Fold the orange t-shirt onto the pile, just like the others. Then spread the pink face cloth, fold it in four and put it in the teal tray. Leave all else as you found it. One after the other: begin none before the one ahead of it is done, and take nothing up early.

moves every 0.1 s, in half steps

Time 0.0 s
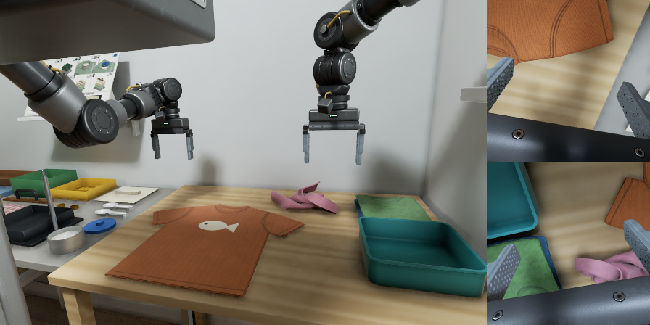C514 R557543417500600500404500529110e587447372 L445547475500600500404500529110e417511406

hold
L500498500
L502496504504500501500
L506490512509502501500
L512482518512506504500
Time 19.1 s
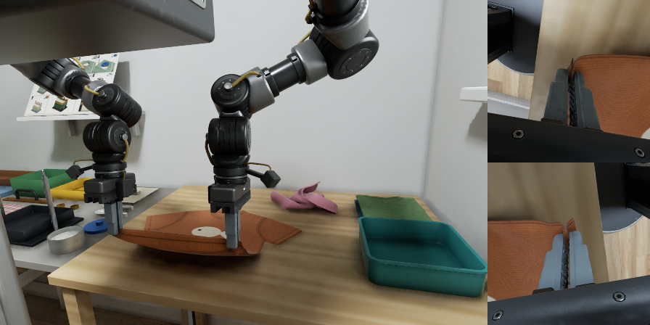C514 R495571376497599489472489405004e552478391 L427572397497599488528512595004e384479438

R498458499494500501500 L498458499493500503500
R498458499493500503500 L498456499493500503500
R497458498490500503500 L497456498493500503500
R497456498490500503500 L496456499493500503500
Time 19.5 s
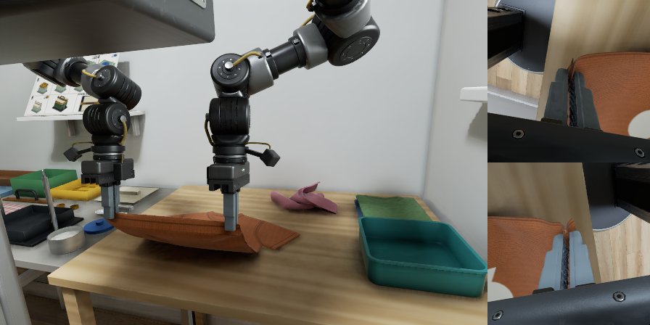C514 R494562376495599484472483406004e553472393 L426562396495599484528517594004e383473440

R496454499492500501500 L498456499490500503500
R495454497492500501500 L497454498490500503500e501460513
R494454498490500503500 L494452498490500503500e504448515
R497452498490500503500 L494454498490500503500e507442515
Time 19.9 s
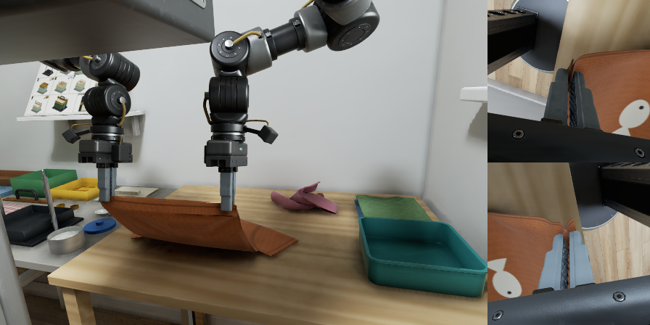C514 R493551376493597477472476407004e554464396 L425551396493597477528524593004e383463443

R497452498490500503500 L497452498490500503500e501448513
R497452498490500503500e504460508 L497450498490500503500
R495452497489500502500e499450512 L494452498490500503500
R494452498489500502500e495440514 L494454498490500503500
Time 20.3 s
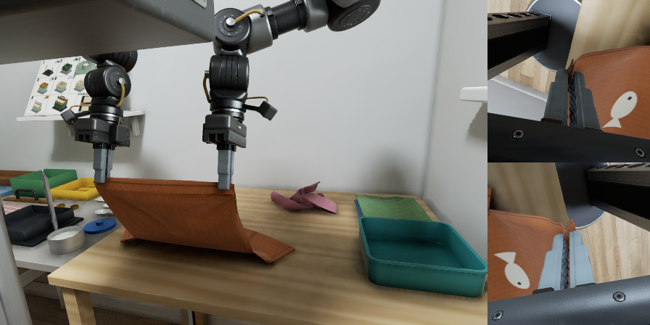C514 R493541375491595470473469409004e555455398 L424541396491595470527531591004e383453445

R494452498490500503500e499448509 L495452497489500505500
R495452497490500503500e506460502 L497452498490500503500
R498452496490500503500 L497452498490500503500
R497454498490500503500 L497454498490500503500
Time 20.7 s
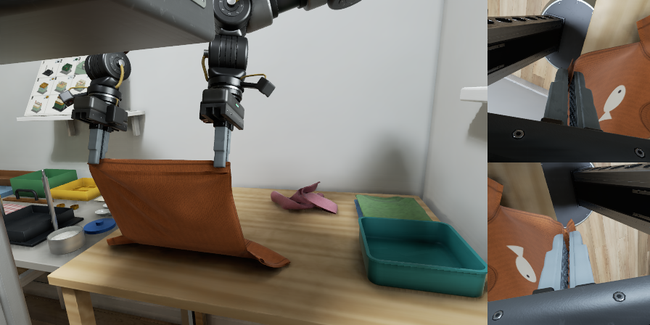C514 R492530375489593464473463411004e556445399 L423530395489593464526538589004e380445446

R497454498492500501500 L497454498490500503500
R494454498493500503500 L495454497492500501500
R493456495493500503500 L495456497493500503500
R495458494492500501500 L496458495493500503500
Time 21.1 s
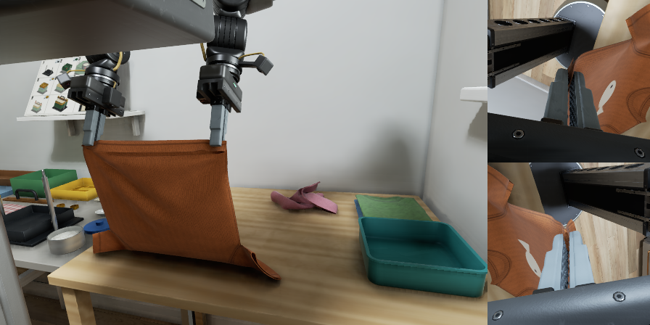C514 R490520374488590459474457413004e557438398 L422520395488590459525543587004e378438446

R496456495493500503500 L496456495493500503500
R496458495493500503500 L495458494493500503500
R495460494494500501500 L496460495494500501500
R495460494494500501500 L495460494494500501500
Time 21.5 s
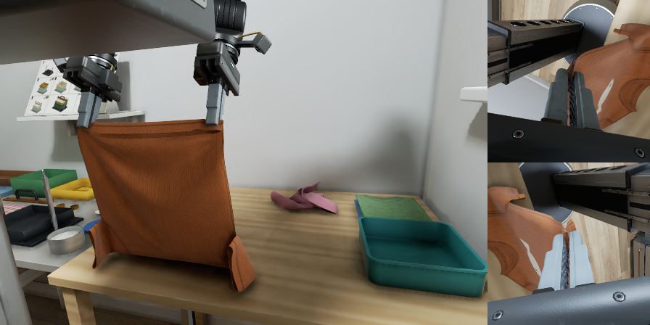C514 R490511373487588455475453415004e558432398 L421511394487588455525547585004e376432446

R495460494493500503500 L495460494493500503500
R496462492493500503500e503472495 L496462492493502503500e492470497
R497466493494500501500 L497464493493502503500e495470497
R497466493494500501500 L497466493494500501500
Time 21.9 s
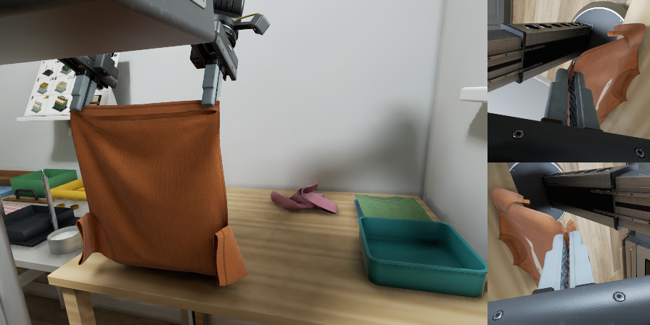C514 R489503371486586452475450417004e558426397 L421502392485586451525551582004e374425445

R496466492494500501500 L496468492494500501500
R495468494494500501500 L495468494494500501500
R495470494494500501500 L495470494496500502500
R496472495496500502500 L496472495496500502500
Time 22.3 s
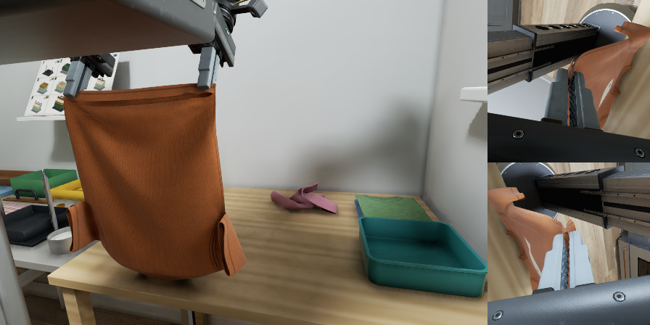C514 R488496370485584448475446419004e559422396 L419496391485584448524554581004e372421444

R497474493496500502500 L498472496496500502500
R497476493496500502500 L499476494496500502500
R498486496 L498486496
L498496499497500500500
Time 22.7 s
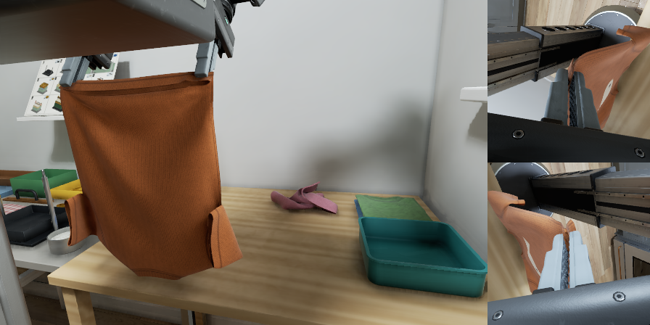C514 R487492369484583447476445420004e560420395 L419492390484583446524556580004e370418443

R500498500
hold
hold
hold
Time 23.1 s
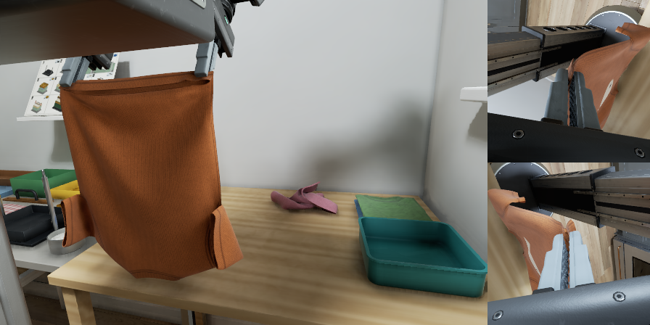C514 R487492369484583447476444420004e560420394 L419492390484582446523557579004e370419443

hold
hold
hold
hold
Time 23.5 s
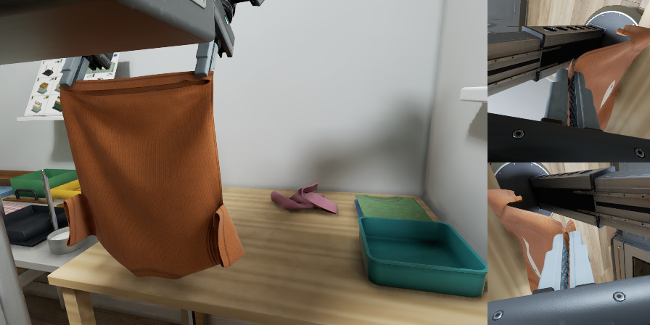C514 R487492369484583447476444420004e560420394 L419492390484582446523557579004e370419443

hold
hold
hold
hold
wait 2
